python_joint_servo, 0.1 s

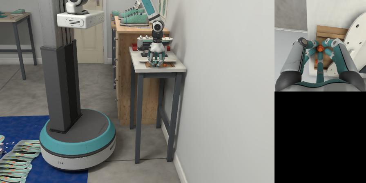R joints -2 52 99 1 29 -62, 600 24 839, 0 0 -100, 46 89 0, 30, tips 0 -23 147, 21 -7 147, 13 19 146, -13 18 146, -22 -7 146. Torso joints 772. Camera 830 -1531 1379, -20 88 -43, 97 23 3
arm.servo_j([-0.026, 0.909, 1.720, 0.020, 0.509, -1.078])
arm.gripper.move(0.030)
arm.move_thumb(0.000, -0.023, 0.147)
arm.move_index(0.021, -0.007, 0.147)
arm.move_middle(0.013, 0.019, 0.146)
arm.move_ring(-0.013, 0.018, 0.146)
arm.move_little(-0.022, -0.007, 0.146)
torso.move(0.772)

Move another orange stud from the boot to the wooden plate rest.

arm.servo_j([-0.027, 0.901, 1.724, 0.020, 0.514, -1.077])
arm.move_thumb(0.000, -0.024, 0.146)
arm.move_index(0.022, -0.007, 0.147)
arm.move_middle(0.014, 0.019, 0.146)
arm.move_ring(-0.014, 0.019, 0.146)
